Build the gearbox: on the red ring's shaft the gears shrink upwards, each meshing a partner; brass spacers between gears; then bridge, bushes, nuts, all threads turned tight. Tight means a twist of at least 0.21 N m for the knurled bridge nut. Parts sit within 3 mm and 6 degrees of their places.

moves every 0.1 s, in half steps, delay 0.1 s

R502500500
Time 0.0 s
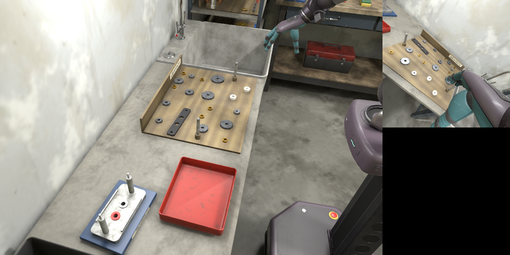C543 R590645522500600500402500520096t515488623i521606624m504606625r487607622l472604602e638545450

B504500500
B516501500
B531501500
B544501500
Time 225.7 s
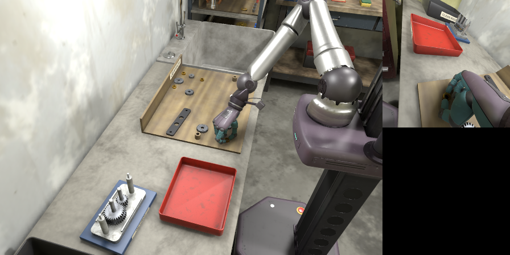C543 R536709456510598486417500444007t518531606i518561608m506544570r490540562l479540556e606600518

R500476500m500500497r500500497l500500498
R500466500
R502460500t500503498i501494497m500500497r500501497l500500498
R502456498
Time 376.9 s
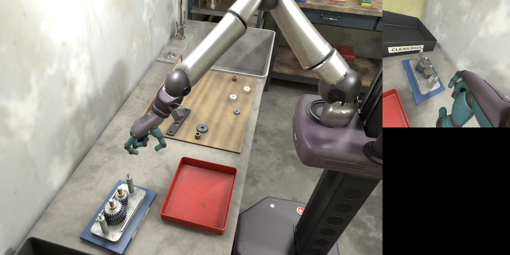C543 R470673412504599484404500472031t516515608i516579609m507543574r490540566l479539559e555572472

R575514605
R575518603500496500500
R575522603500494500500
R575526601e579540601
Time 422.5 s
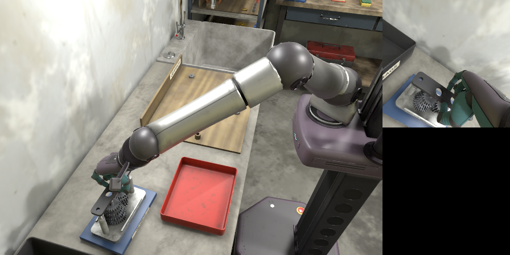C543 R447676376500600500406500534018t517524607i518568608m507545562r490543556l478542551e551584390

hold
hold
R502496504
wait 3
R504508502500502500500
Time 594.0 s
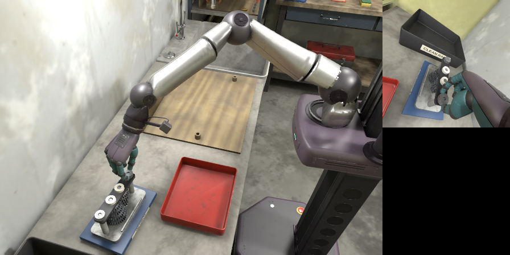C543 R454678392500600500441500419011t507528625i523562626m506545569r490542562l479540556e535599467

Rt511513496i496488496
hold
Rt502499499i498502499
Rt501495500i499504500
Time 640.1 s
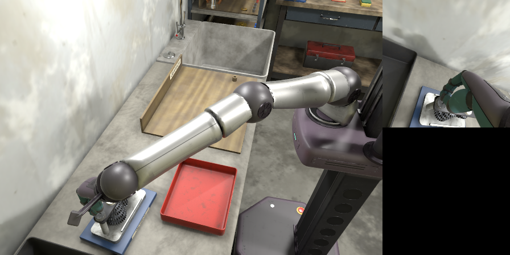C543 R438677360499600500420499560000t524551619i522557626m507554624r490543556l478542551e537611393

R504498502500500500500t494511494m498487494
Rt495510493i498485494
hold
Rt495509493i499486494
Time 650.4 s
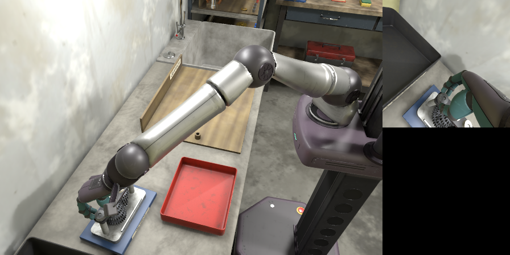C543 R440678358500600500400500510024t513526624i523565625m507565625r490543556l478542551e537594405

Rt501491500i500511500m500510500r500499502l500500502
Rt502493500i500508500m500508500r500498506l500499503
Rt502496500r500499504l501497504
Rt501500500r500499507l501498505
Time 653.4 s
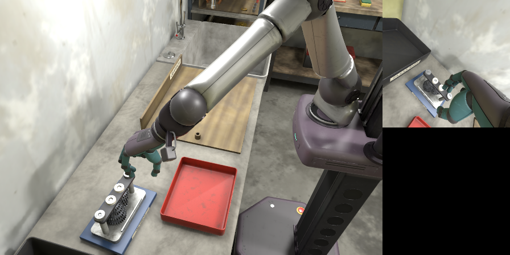C543 R470651372500600500401500510041t515519624i523574626m507575625r490540566l478539559e562558418

hold
hold
hold
hold
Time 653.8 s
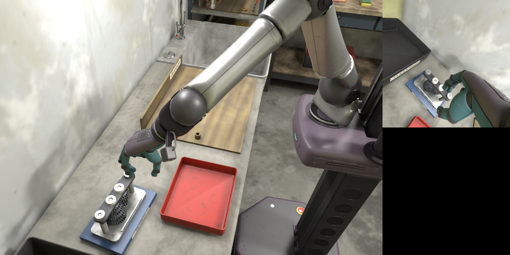C543 R470651372500600500401500510041t515519624i523574626m507575625r490540566l478539559e562558418

done
